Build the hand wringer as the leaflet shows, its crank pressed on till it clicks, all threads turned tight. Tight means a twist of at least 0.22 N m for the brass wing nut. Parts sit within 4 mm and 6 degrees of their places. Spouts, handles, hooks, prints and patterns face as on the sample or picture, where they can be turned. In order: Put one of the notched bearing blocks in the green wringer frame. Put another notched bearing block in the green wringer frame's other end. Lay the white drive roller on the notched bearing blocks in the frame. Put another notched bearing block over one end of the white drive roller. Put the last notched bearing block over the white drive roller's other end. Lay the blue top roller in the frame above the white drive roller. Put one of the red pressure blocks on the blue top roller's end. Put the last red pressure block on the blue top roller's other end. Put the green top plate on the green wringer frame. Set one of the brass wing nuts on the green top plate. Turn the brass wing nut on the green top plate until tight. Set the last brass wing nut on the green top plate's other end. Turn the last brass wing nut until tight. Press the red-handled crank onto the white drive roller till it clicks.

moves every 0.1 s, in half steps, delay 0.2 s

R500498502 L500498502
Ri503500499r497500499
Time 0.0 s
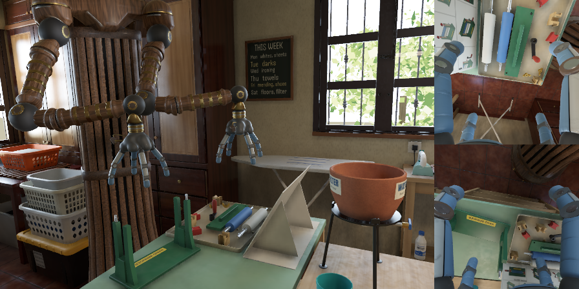C510 R418581553500600500590500544196t500390679i609500679m500609679r391500679e314518551 L522575604500600500410500456196t500610679i610500679m500390679r390500679e418510595

Ri513500494r487500494
R497500503i523500489r477500489
Ri526500486r474500486
Ri522500486r478500486
Ri515500488r485500488
hold
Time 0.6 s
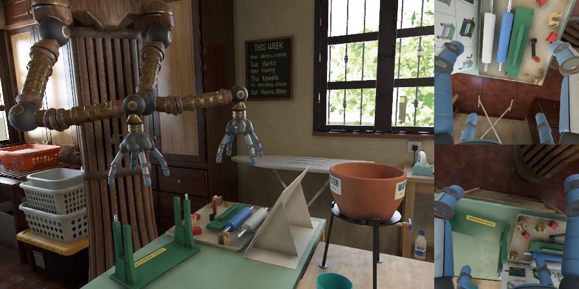C510 R418581553500600500590500544196t500390679i637500665m500609679r363500665e314518552 L522575604500600500410500456196t500610679i610500679m500390679r390500679e418510595

Ri505500496r495500496
Rt500501500
R500490502t500506500m500494500 L504488499
R498476501t500511500m500489500 L515468495
R498468501t500511500m500489500 L531444489500498500500
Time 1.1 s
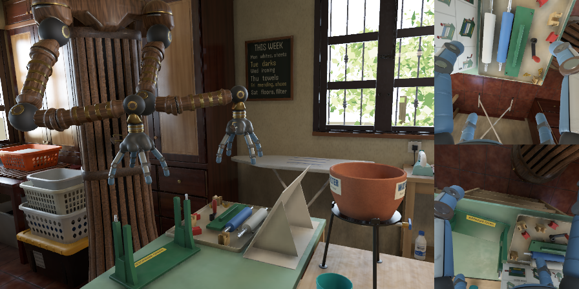C510 R418580553500600500590500544196t500392679i646500657m500608679r354500657e314518551 L522574604500600500410500456196t500610679i610500679m500390679r390500679e419509595

R500470502t500509500m500489500 L545422484
R500480500t500506500m500489500 L552412480500498500500
R500490500t500505500m500489500 L554408480
Rt500505500m500489500 L554406480500498500500e567448462
Rt500507500m500489500 L554406480e567442462
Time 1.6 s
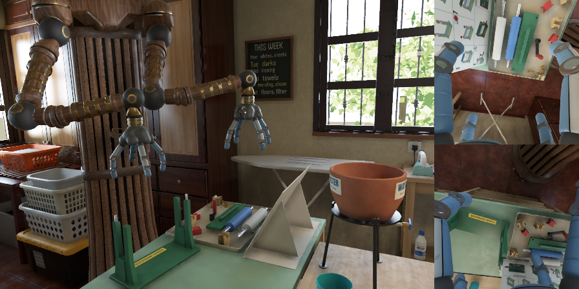C510 R418574552500600500590500544163t500407679i646500658m500589679r354500658e314516550 L534554599500600500411500455196t500610679i610500679m500390679r390500679e432502587

Rt500508500m500489500 L554406480500498498500e566442466
Rt500508500m500489500 L552408480500496498500
Rt500508500m500489500 L552408480
Rt500508500m500489500 L550410481498498500500
Rt500508500m500488500 L543424486e548436479
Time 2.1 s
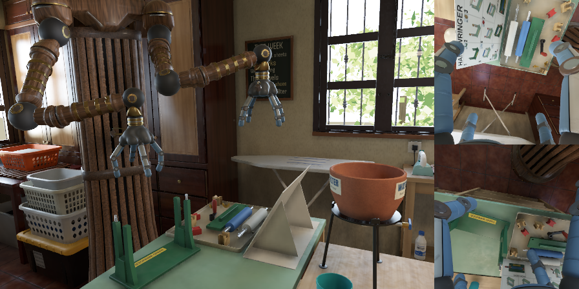C510 R418574553500600500590500544138t500417679i646500658m500575679r354500658e314517550 L548532593500600501412500453196t500610679i610500679m500390679r390500679e447489580

Rt500508500m500488500 L529444489e531432474
Rt500508500m500488500 L516466494e513450480
Rt500510500m500487500 Le504478491
Rt500511500m500487500
Rt500512500m500487500
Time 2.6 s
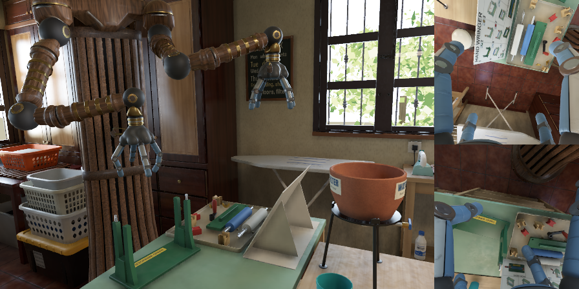C510 R418574553500600500590500544105t500431679i646500658m500556679r354500658e315516550 L557517589499600500412499452196t500610679i610500679m500390679r390500679e458472574

Rt500512500m500487500
Rt500513500m500487500 L498498501
Rt500513499m500488499
R495498503t500513499m500493499 L495496503
Rt500513500m500495500
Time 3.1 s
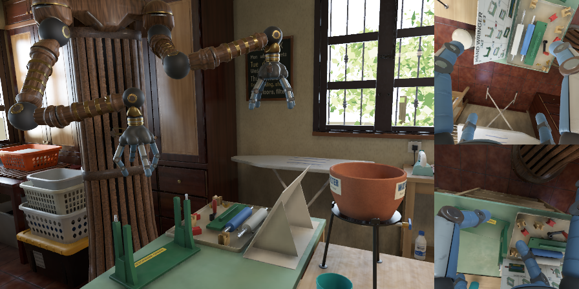C510 R418574553500600500590500544066t500451679i646500658m500536679r354500658e315517550 L557517589500600500412500453196t500610679i610500679m500390679r390500679e458473574

Rt500512500m500498500
Rt500500499m500497500
Rt500509495i498500502m500483492r502500502
Rt500504500i499500500m500499500r501500500 B500501501
Rt500507498i499500501m500491496r501500501 B498506507
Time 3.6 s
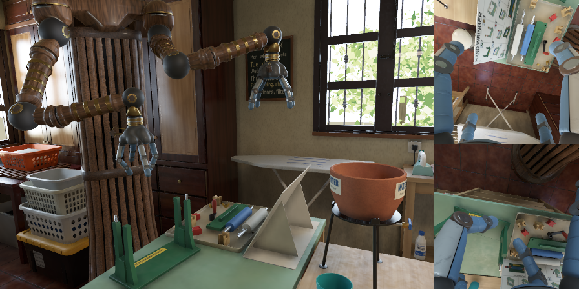C510 R418574553500600500590500544049t500463678i646500658m500531679r354500658e314517550 L557516590500600500412500453196t500610679i610500679m500390679r390500679e458473574

Rt500514494i497500503m500481490r503500503 B495515519
Rt500499502i504500496m500507503r496500496 B490525532
Ri503500497m500513505r497500497 B487534543
B483542553
B481548562
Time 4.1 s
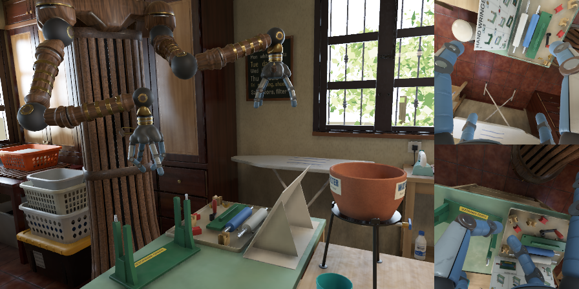C510 R434574565501600501586499551034t500471678i644500659m500524677r356500659e332517554 L569516613500600501416501445196t500610679i610500679m500390679r390500679e473473591

Rm500502501 B479552567
B478554570
B477554571
B477552569
B479549565
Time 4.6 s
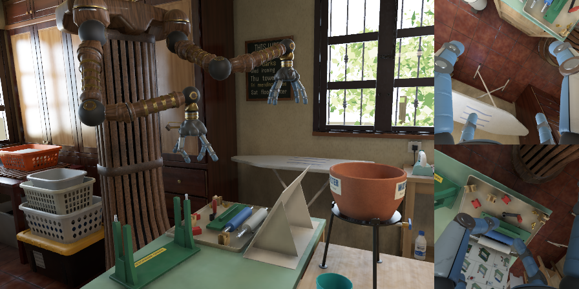C510 R473574606500600500572500569044t500468679i646500658m500532679r354500658e369517568 L594517684500600500431500427196t500610679i610500679m500390679r390500679e500473632

B482545559
B485539551
B488531541
B492522529
B496512516
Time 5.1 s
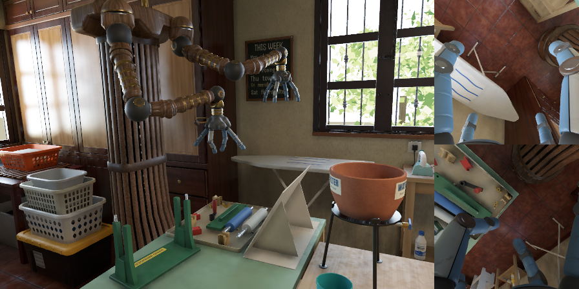C510 R499574653500600500555501584044t500468679i646500658m500532679r354500658e409517594 L600517756500600499449499414196t500610679i610500679m500390679r390500679e521473686

hold
hold
hold
hold
hold
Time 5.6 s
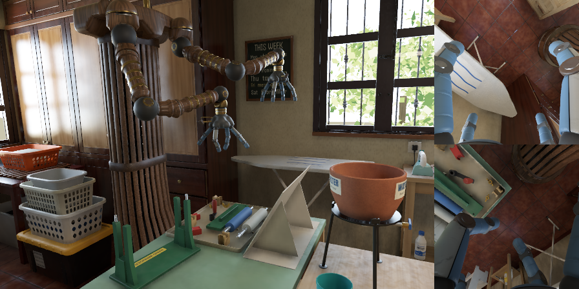C510 R502574659500600500551500586044t500468679i646500658m500532679r354500658e417517601 L598516766500600500452500412196t500610679i610500679m500390679r390500679e524473700

hold
hold
L496498499
hold
hold
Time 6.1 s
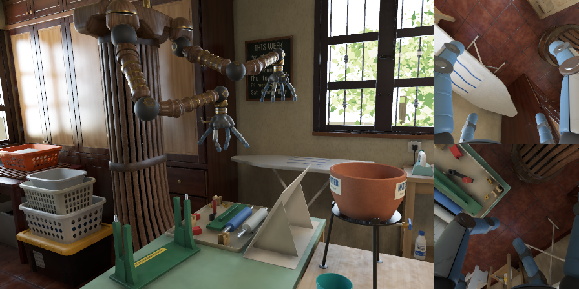C510 R503574662500600500551500586044t500468679i646500658m500532679r354500658e418517602 L599517769500600499453499412196t500610679i610500679m500390679r390500679e524473700

R493502494498504493500
R489504493493510486500
R484506490491516479500 L495498503
R480508487490520473500
R479508483490520471500
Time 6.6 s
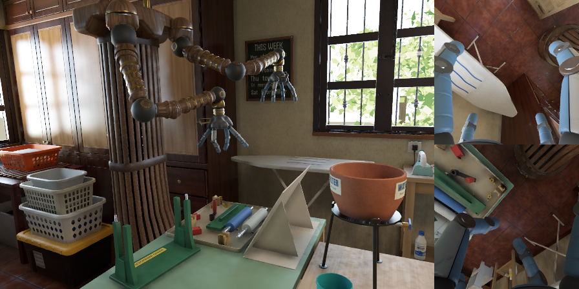C510 R502575659507600497556499583044t500468679i646500658m500532679r354500658e414518601 L599516767500600500452500412196t500610679i610500679m500390679r390500679e524473700

R481508477492522471500
R482508471494524472500
R483506467495524470500
R485506461497524470500
R484506457500524473500
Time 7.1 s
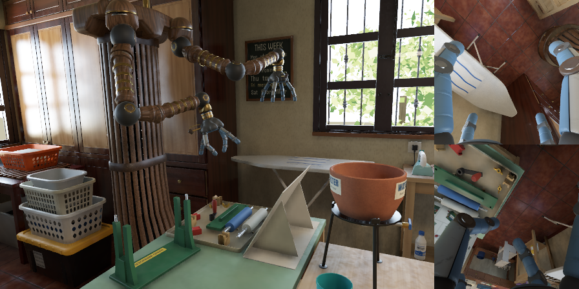C510 R498577652534593484571485568044t500468679i646500658m500532679r354500658e393521599 L599516768500600500452500412196t500610679i610500679m500390679r390500679e524473700

R483504451502526474500
R485502443504528474500
R487500435508528477500
R489498427511528478500
R489496415515530481500
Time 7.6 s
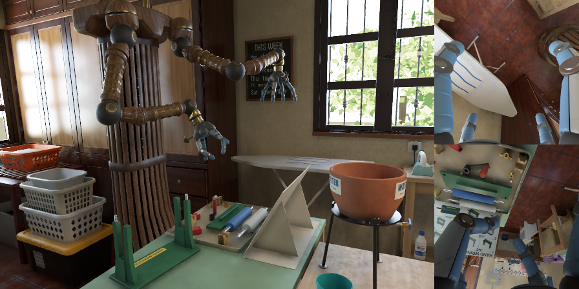C510 R495578637550583476580465548044t500468679i646500658m500532679r354500658e374518595 L599516768500600500452500412196t500610679i610500679m500390679r390500679e524473700

R492494405518530486500
R496490398521530491500e453490499
R497488394522530495500e465492500
R499486393523528499500e482492496
R501484391521528505500
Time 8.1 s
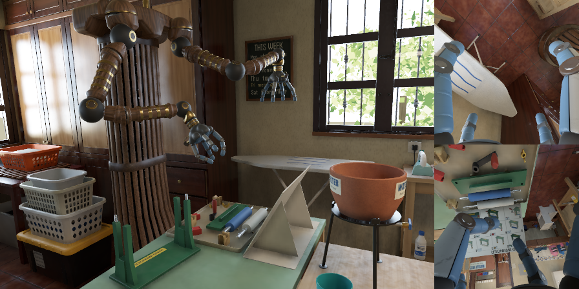C510 R494577614553581475584450519044t500468679i646500658m500532679r354500658e360515594 L599516767500600500452500412196t500610679i610500679m500390679r390500679e524473700

R503482392520528509500
R505484392522526511500
R507484393521526513500
R507482393521526517500
R507480395518526519500e569466453
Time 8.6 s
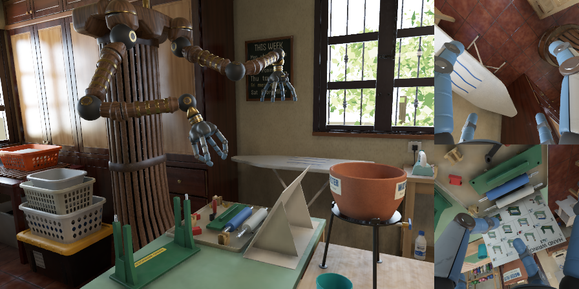C510 R495573584541589481589456486044t500468679i646500658m500532679r354500658e360513590 L599516767500600500452500412196t500610679i610500679m500390679r390500679e524473700

R509480395518524521500e575456446
R510480398517522523500e583450444
R511480402517522525500e591444446
R511480404514522526500e596438451
R511482412510520525500e598438460
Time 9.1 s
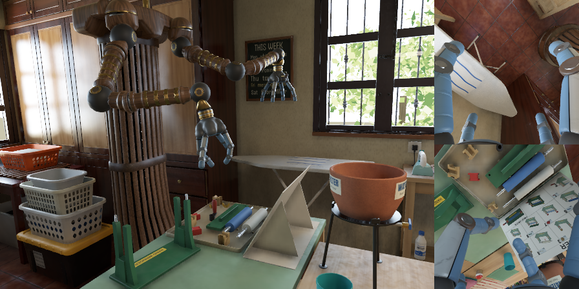C510 R497569552517598493588482457044t500468679i646500658m500532679r354500658e382500575 L599516767500600500452500412196t500610679i610500679m500390679r390500679e524473700

R508486432507516520500e585448473
R504490456505512514500
R501492480
hold
R495496503498500500500
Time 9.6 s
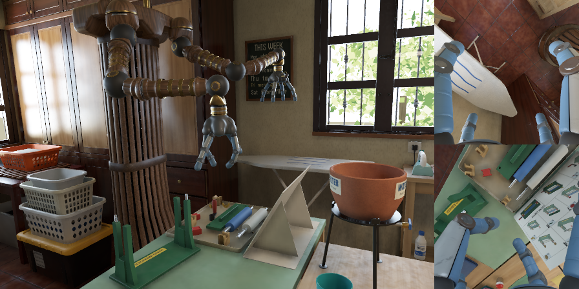C510 R499566536500600501583500445044t500468679i646500658m500532679r354500658e398489569 L599516767500600500452500412196t500610679i610500679m500390679r390500679e524473700

hold
hold
hold
R501500504
R502498507
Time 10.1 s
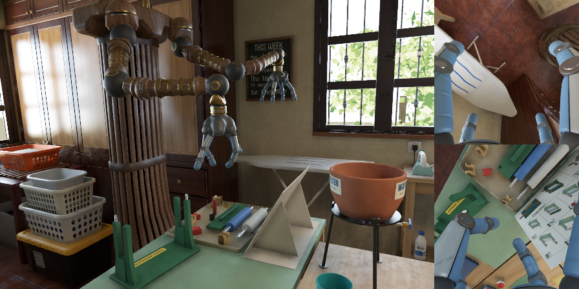C510 R499566536500600500583500445044t500468679i646500658m500532679r354500658e399489569 L598516767500600500452500412196t500610679i610500679m500390679r390500679e524473700

hold
R499496504
hold
hold
hold
R500504502e515502499 L499506504e501504502
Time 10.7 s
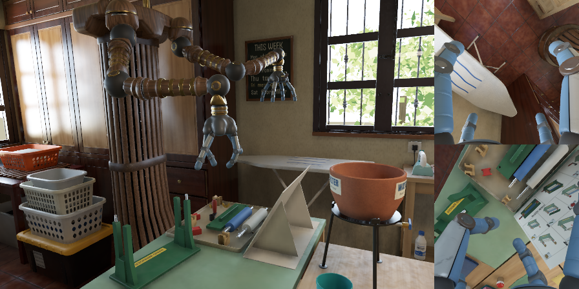C510 R499566536500600500583500445044t500468679i646500658m500532679r354500658e399489569 L598516767500600500452500412196t500610679i610500679m500390679r390500679e524473700

R499514504e515510499 L499516504e501514502
R497524503e513522499 L499526504e502526500
R497532503e513532499 L499534504e502534500
R497540503e514538501 L498542501e502540500
R499548504e516542504 L498548501e500544502
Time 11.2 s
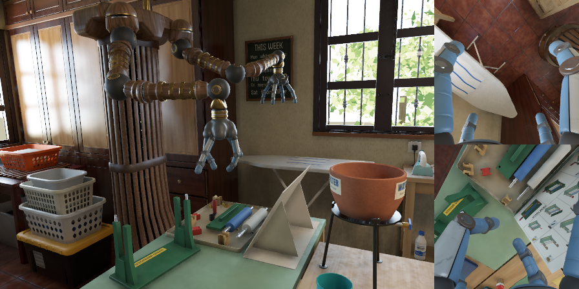C510 R499570536500600500583500445044t500468679i646500658m500532679r354500658e399492569 L599521767500600500452500412196t500610679i610500679m500390679r390500679e524476700

R500546502e516540504 L499548504e500544502
R498536501e512536501 L499538504e501538502
R497532503e513534499 L497534503e502536500
R497536503e512536501 L497538503e502538500
R499536504e514536501 L497538503e502538500
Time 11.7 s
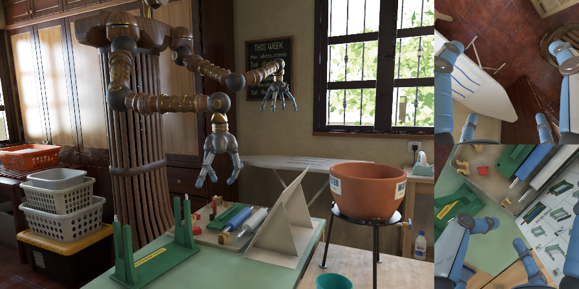C510 R499584536500600500583500445044t500468679i646500658m500532679r354500658e399505569 L599534767500600500452500412196t500610679i610500679m500390679r390500679e524489700

R500534502e513534499 L500536502e502536500
R500538502e513536499 L500538502e502538500
R497538503e512538501 L499538504e502540500
R497534503e512538501 L499536504e501538502
R497532503e512536501 L499536504e502536500
